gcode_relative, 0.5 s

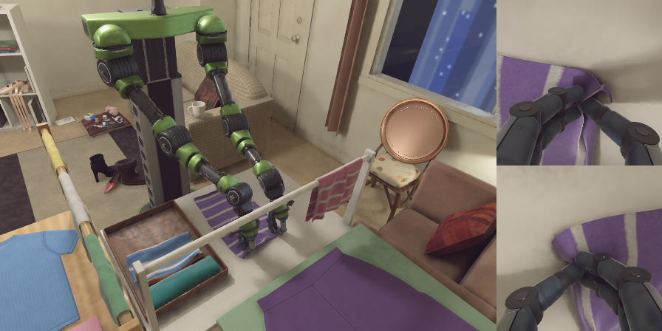R 781 -61 28, -2 0 -100, -100 7 2, 0, tips 0 -4 146, 12 5 147, -12 5 147. L 770 99 19, -2 1 -100, 100 2 -2, 0, tips 0 9 146, 12 -4 147, -12 -4 148. Base. Camera 1386 -563 1004, -63 50 -59, 60 80 5

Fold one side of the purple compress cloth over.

T1 G91 G1 X-2.9 Y-0.2 Z6.2 A-0.4 B-2.8 C0.0 S0.1
T2 G91 G1 X-2.7 Y0.3 Z14.6 A-0.1 B-2.9 C-0.4 S0.0
